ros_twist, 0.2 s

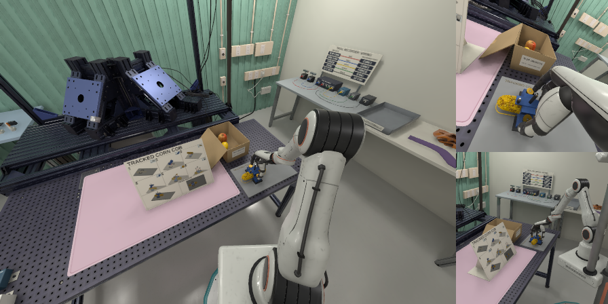R 632 -37 77, -4 21 -98, 98 21 0, 66, tips 20 5 176, 20 124 178, 9 62 105, -14 58 94, -30 55 84. Base. Camera 23 153 848, 71 -2 -70, -3 -100 0

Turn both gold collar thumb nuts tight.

twist: {linear: {x: 0.002, y: 0.000, z: 0.048}, angular: {x: -0.01, y: 0.02, z: -0.10}}
gripper: {position: 0.051}
thumb: {thumb_x: 0.011, thumb_y: 0.013, thumb_z: -0.002}
index: {index_x: 0.001, index_y: -0.007, index_z: 0.000}
middle: {middle_x: 0.000, middle_y: 0.000, middle_z: 0.000}
ring: {ring_x: 0.000, ring_y: 0.000, ring_z: 0.000}
little: {little_x: 0.000, little_y: 0.000, little_z: 0.000}
cmd_vel: {linear: {x: 0.000, y: 0.000}, angular: {z: 0.00}}
